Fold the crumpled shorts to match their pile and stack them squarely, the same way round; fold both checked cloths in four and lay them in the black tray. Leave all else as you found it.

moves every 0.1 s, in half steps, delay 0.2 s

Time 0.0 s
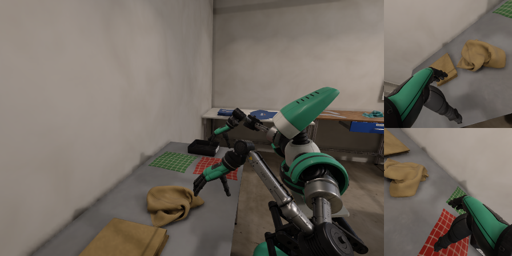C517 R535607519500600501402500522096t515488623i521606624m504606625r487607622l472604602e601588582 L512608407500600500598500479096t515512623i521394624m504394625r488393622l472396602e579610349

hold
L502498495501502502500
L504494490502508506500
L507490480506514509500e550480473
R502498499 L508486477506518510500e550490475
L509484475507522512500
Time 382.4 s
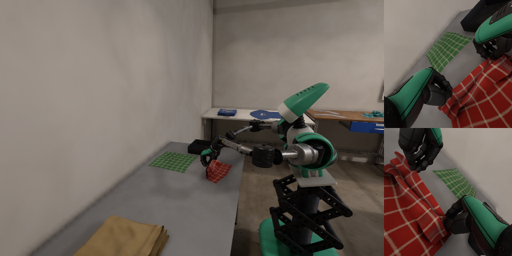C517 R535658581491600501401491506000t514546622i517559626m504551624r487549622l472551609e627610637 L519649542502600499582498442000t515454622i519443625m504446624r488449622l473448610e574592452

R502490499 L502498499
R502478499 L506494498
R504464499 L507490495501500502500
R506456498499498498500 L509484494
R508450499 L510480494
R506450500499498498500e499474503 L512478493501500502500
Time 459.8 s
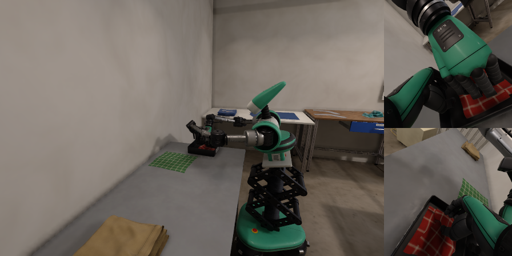C517 R529643631504599510460511409028t515525624i521569625m504569626r488569621l472570609e605615688 L506643640505599511465512407029t515475624i521431626m504431625r487431622l472429609e535602542

R506470489 L495468483
R505478491 L497478488
R502488495 L500488494
hold
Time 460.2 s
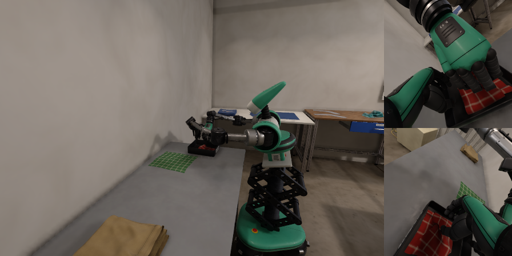C517 R531635629504599510460511409028t515525624i521569625m504569626r488569621l472570609e603612688 L505636636505599512465512407029t515475624i521431626m504431625r487431622l472429609e535598539

hold
hold
L496494484498494501500t500506500i500494500m500494500r500494500l500494500
L489488468496488501500t500512500i500488500m500489500r500489500l501491500
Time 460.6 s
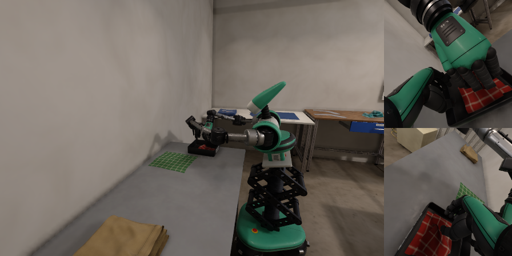C517 R531634628504599510460511409028t515525624i521569625m504569626r488569621l472570609e603611687 L505634636505599512465513407029t515475624i521431626m504431625r487431622l472429609e535597539

L482480445494478500500t500512500i500488500m500488500r500488500l500488500
L476478430492472501500e504476434
L475474422490470502500e509470427
L475476422490470502500
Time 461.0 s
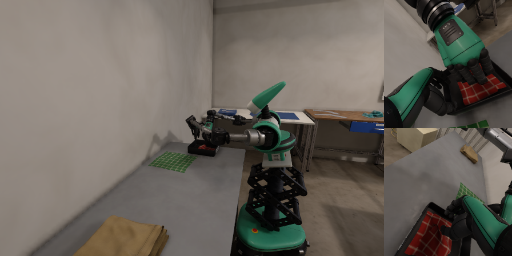C517 R531634628504599510460511409028t515525624i521569625m504569626r488569621l472570609e603611687 L503632628503600509475509404051t515486624i521420626m504420625r487420622l473418609e535596533

L478480425490468502500t500501500
L478488425490466502500
L482492428492466501500
L482496429496468501500
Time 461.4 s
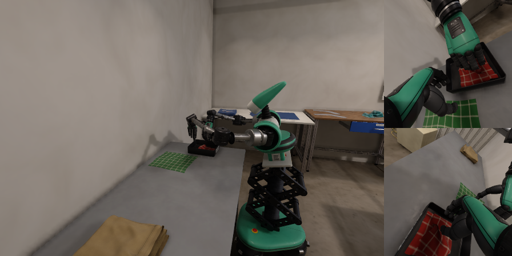C517 R531634628504599510460511409028t515525624i521569625m504569626r488569621l472570609e603611687 L498628612501600502497502400055t515488624i521419626m504418625r487418622l472416609e537591519

R502498499 L485498431498468501500e525490438
L485498431500466500500
L486498434500466500500
L486500434500466500500
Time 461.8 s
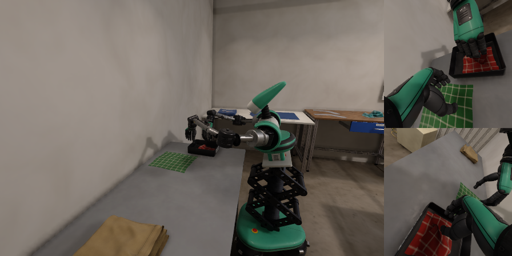C517 R531634628504599510460511409028t515525624i521569625m504569626r488569621l472570609e603611687 L494627598500600500520500402055t515488624i521419626m504418625r487418622l472416609e541590506

L485500437500466500500
L486500439500466500500
L489500440500466500500
L489500442500466500500
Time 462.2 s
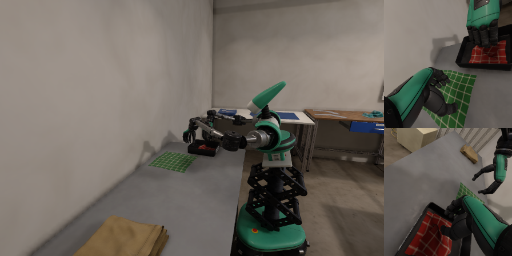C517 R531634628504599510460511409028t515525624i521569625m504569626r488569621l472570609e603611687 L491627585500600500543500410055t515488624i521419626m504418625r487418622l472416609e547590495

L488500442500466500500
L486502445498466501500
L487502447498466501500
L489502452499468498500
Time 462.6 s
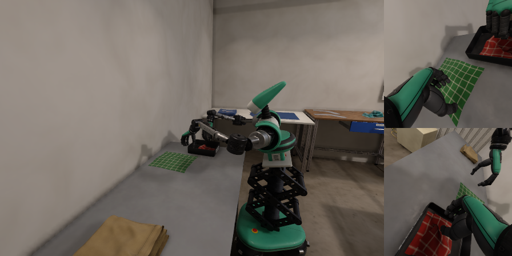C517 R531634628504599510460511409028t515525624i521569625m504569626r488569621l472570609e603611687 L489627573500600501563501423055t515488624i521419626m504418625r487418622l472416609e553591487

L492502460499474498500
L495502472500480500500
hold
L499500496
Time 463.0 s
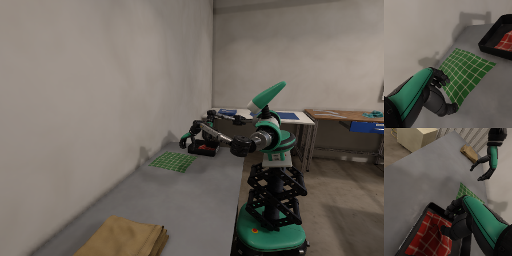C517 R531634628504599510460511409028t515525624i521569625m504569626r488569621l472570609e603611687 L487628564500600500578500437055t515488624i521419626m504418625r487418622l472416609e556593483

L500500500
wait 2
B501504500
B505516500
B510530500
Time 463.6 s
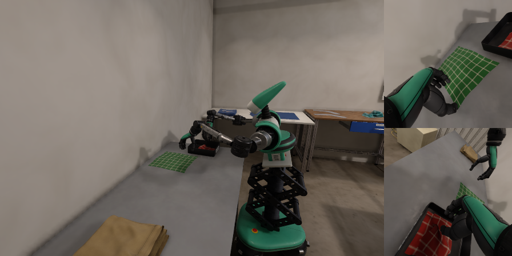C517 R531634628504599510460511409028t515525624i521569625m504569626r488569621l472570609e603611687 L487628562500600500580500439055t515488624i521419626m504418625r487418622l472416609e557593482

B513539500
B512537501
B508525501
hold
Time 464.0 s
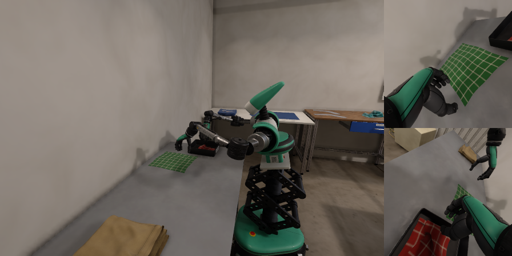C517 R523634619504599510460511409028t515525624i521569625m504569626r488569621l472570609e597611680 L478628553500600500580500440055t515488624i521419626m504418625r487418622l472416609e550593474

R512496513498500501500
hold
R501500502
hold
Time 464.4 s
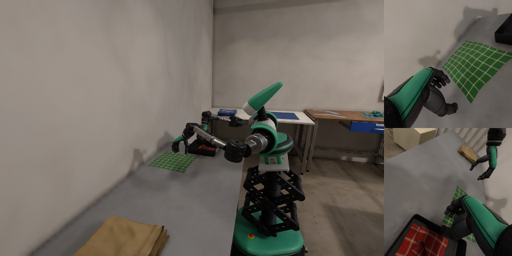C517 R520634616504599510460511409028t515525624i521569625m504569626r488569621l472570609e592611675 L476628550500600500580500440055t515488624i521419626m504418625r487418622l472416609e546593469

hold
hold
hold
hold
